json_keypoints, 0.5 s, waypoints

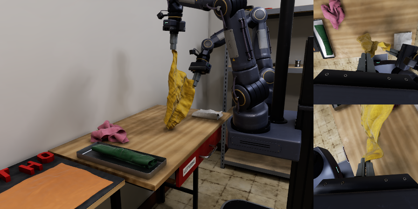R 372 23 1027, 12 52 -85, 95 -30 -5, 2. L 428 148 1220, 8 1 -100, -21 -98 -2, 2. Base. Camera -107 1166 1219, 52 -82 -24, -85 -53 -3
{"right": {"points": [357.9, -39.2, 1129.0, 361.4, 26.0, 1027.7, 382.3, 19.4, 1026.6]}, "left": {"points": [419.4, 147.0, 1339.5, 426.2, 137.2, 1219.6, 430.8, 158.3, 1220.1]}, "base": [0.0, 0.0, 0.000]}

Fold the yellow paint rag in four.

{"right": {"points": [365.3, -51.2, 1164.3, 362.1, 1.6, 1055.9, 384.5, -3.4, 1055.3]}, "left": {"points": [412.5, 159.7, 1323.3, 421.5, 149.2, 1203.6, 418.4, 171.5, 1203.5]}, "base": [0.0, -0.1, 0.000]}
